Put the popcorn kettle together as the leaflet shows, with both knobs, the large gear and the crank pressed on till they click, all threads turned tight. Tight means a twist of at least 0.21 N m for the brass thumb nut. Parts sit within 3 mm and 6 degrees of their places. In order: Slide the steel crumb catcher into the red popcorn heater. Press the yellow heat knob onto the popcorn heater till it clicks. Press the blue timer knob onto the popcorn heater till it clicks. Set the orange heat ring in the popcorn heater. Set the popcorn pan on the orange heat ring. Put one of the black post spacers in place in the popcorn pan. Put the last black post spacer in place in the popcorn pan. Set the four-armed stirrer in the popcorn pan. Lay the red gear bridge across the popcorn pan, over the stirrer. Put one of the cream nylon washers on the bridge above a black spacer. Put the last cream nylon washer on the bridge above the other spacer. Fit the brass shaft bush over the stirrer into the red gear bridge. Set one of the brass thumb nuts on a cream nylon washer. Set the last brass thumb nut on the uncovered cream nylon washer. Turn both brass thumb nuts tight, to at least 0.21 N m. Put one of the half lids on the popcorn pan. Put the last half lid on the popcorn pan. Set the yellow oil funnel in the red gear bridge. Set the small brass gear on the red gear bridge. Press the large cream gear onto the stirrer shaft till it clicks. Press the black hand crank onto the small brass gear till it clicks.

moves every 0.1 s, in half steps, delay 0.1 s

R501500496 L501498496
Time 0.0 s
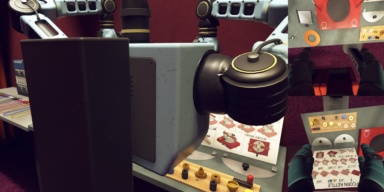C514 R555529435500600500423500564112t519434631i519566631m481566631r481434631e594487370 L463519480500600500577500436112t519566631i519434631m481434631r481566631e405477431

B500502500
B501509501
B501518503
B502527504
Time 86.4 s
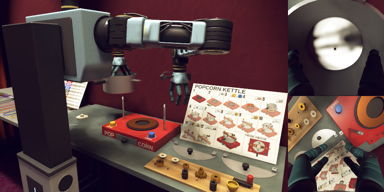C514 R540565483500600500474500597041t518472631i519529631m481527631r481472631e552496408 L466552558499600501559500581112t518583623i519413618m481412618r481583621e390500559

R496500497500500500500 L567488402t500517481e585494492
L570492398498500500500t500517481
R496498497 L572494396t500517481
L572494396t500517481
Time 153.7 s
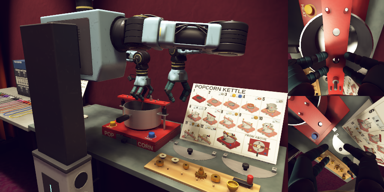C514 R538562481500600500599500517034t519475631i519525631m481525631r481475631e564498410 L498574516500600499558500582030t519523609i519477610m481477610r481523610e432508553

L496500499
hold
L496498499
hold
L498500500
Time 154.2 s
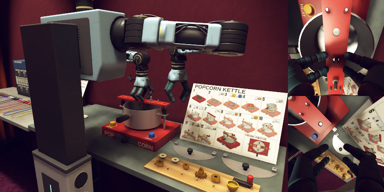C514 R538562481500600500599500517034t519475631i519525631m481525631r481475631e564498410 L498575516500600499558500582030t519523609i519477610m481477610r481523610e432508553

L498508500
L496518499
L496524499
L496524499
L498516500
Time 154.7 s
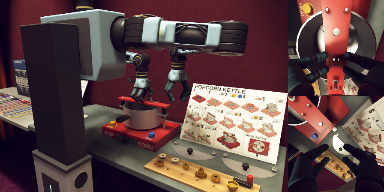C514 R538562481500600500599500517034t519475631i519525631m481525631r481475631e564498410 L498578516500600499558500582030t519523610i519477610m481477610r481523610e432510553

hold
hold
hold
L496498499
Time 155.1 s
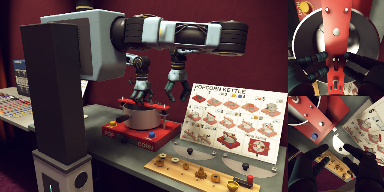C514 R538562481500600500599500517034t519475631i519525631m481525631r481475631e564498410 L498579516500600499558500582030t519523609i519477610m481477610r481523610e432510553

hold
L496500499t500487491i500522482m500523482r500478482
Lt500490498i500519491m500519491r500481491
Lt500504512i500501511m500502511r500499511
Lt500522521i500471522m500471522r500528522
Lt500541519i500459519m500459519r500541519
Lt500538512i500462512m500462512r500538512
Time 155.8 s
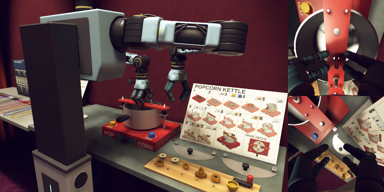C514 R538561481500600500599500517034t519475631i519525631m481525631r481475631e564498410 L497578515501600500558500582049t519533625i519467626m481468626r481532626e432510553

Lt500520502
Lt500507500i500490499m500489499r500510499
L494496497t500504500i500494499r500506499
L494492497
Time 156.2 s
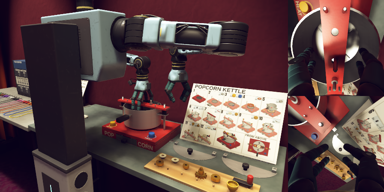C514 R539562482500600500599500517034t519475631i519525631m481525631r481475631e564498410 L498580516500600499558500582111t519564632i519437631m481436632r481564632e432510553

L496476499
L498452500
L498424500
L498404500
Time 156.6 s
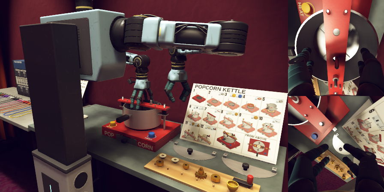C514 R538562481500600500599500517034t519475631i519525631m481525631r481475631e564498410 L498574516501600499557500582112t519566631i519434631m481434631r481566631e432508554

L496404499
L496414499
L498442500
L498468500
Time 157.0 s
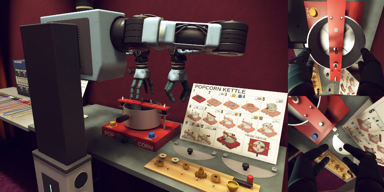C514 R538562481500600500599500517034t519475631i519525631m481525631r481475631e564498410 L498562516501600500558500582112t519566631i519434631m481434631r481566631e432502555

hold
hold
hold
hold
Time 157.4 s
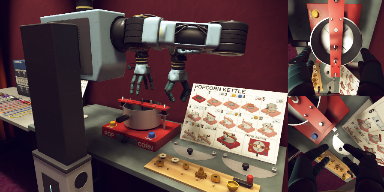C514 R538562481500600500599500517034t519475631i519525631m481525631r481475631e564498410 L498559516500600499558500582112t519566631i519434631m481434631r481566631e432501555

B496501500
B484505500
B468510500
B456514500
B451515500
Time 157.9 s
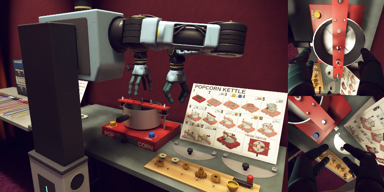C514 R533562477499600500599501517034t519475631i519525631m481525631r481475631e554498402 L492560511500600499558501582112t519566631i519434631m481434631r481566631e422501548

B455514500
B466510500
B482505500
hold
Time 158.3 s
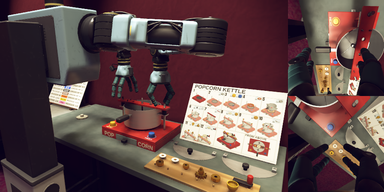C514 R516561464501600501599499517034t519475631i519525631m481525631r481475631e543498394 L476558498501600500558499582112t519566631i519434631m481434631r481566631e411501538

hold
hold
hold
hold
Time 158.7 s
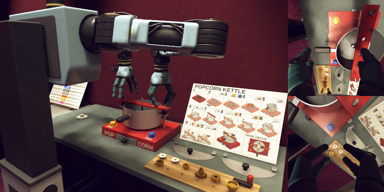C514 R518562466500600500599500517034t519475631i519525631m481525631r481475631e543498394 L478559500500600499558501582112t519566631i519434631m481434631r481566631e411501539

hold
hold
hold
hold
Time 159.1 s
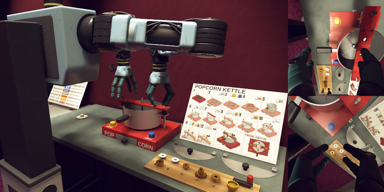C514 R517562465500600500599500517034t519475631i519525631m481525631r481475631e543498394 L477559499500600499558500582112t519566631i519434631m481434631r481566631e411501538

hold
hold
R497510493500480500500t500497500i500503500m500503500r500496500
R500526488500458500500
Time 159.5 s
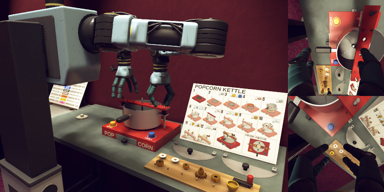C514 R517562465500600500598500518035t519475631i519525631m481525631r481475631e543498393 L477559499500600499558500582112t519566631i519434631m481434631r481566631e411501539

R505546481500426500500m500503500
R506560475500402500500
R507572469500382500500
R508578465500372500500
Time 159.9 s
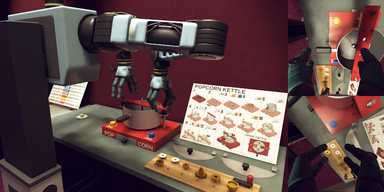C514 R519569462500600500585500552039t519472631i519528631m481528631r481472631e542499391 L477559499500600499558500582112t519566631i519434631m481434631r481566631e411501539

R510582463500366500500
R510584463502362500500
R510584463502362500500
R510582463502362500500
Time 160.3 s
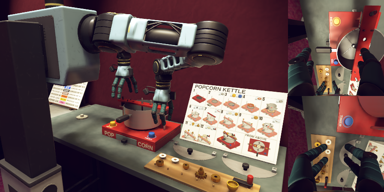C514 R520582457500600500531500595040t519472631i519528631m481528631r481472631e541501388 L477559499500600499558500582112t519566631i519434631m481434631r481566631e411501539

R508580465500366500500e498508498
R508576467500374498500
R505564472500394498500
R504550476500416498500
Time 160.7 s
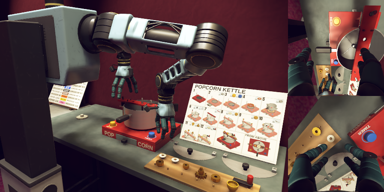C514 R522594452500600500462500593040t519472631i519528631m481528631r481472631e540503387 L477559499500600499558500582112t519566631i519434631m481434631r481566631e411501539

R503530484500446500500
R499514492500470500500
hold
hold
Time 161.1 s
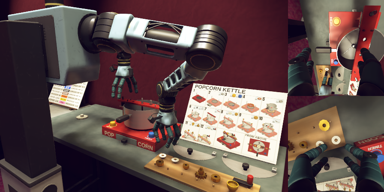C514 R523599450500600500437500577040t519472631i519528631m481528631r481472631e540504387 L477559499500600499558500582112t519566631i519434631m481434631r481566631e411501539

R498500500
hold
R498502500
R498516500
R498534502
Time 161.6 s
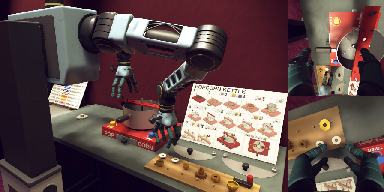C514 R523600450500600500436500577040t519472631i519528631m481528631r481472631e540504387 L477559499500600499558500582112t519566631i519434631m481434631r481566631e411501539

R498554502500502500500
R498564502
R498560500
R498550500
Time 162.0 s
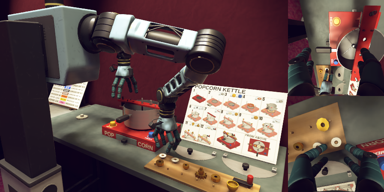C514 R523609450500600500436500577040t519472631i519528631m481528631r481472631e541508392 L477559499500600499558500582112t519566631i519434631m481434631r481566631e411501538

R496532499
hold
hold
hold
